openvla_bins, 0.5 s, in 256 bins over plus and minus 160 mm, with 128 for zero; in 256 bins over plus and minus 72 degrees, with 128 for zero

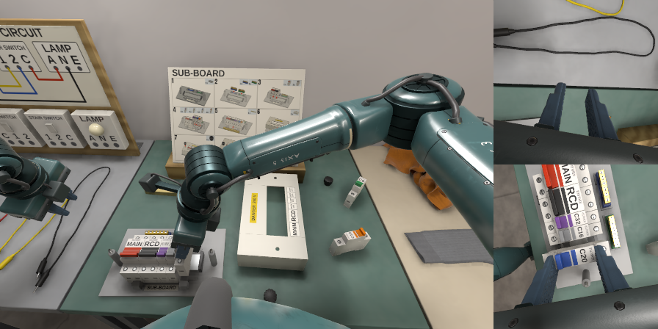R -125 153 453, -34 69 64, 2 -68 73, 46. L -417 91 514, -15 47 87, 12 -87 49, 27. Base. Head -7 43. Camera 541, 0 -73 -68

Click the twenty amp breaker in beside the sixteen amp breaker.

126 133 133 128 126 127 84 128 128 128 128 128 128 62 128 128 128 128 128
